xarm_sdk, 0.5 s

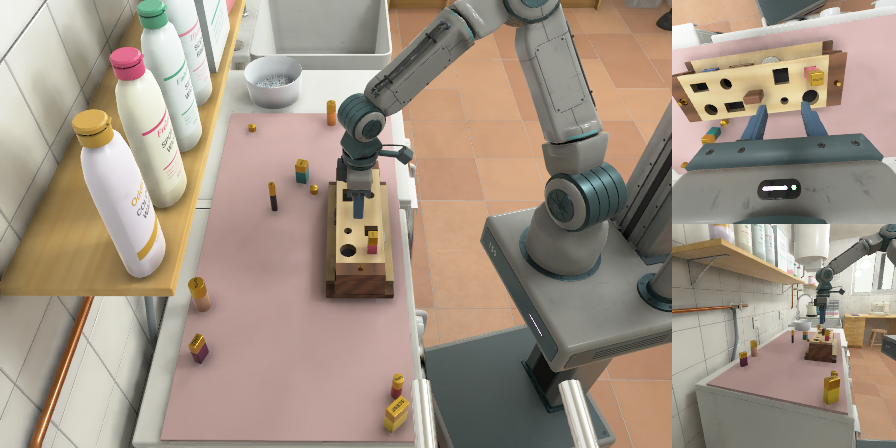R 450 -178 188, 0 0 -100, 30 95 0, 48. Base. Camera 692 601 1038, -16 -65 -75, -97 25 -1
arm.set_servo_cartesian([450.0, -177.6, 187.7, 180.0, 0.0, 162.7])
arm.set_gripper_position(371)
base.move(0.0, 0.0, 0.0)

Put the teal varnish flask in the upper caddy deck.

arm.set_servo_cartesian([479.5, -295.6, 162.1, 180.2, -0.1, 157.4])
base.move(0.0, -0.1, 0.0)
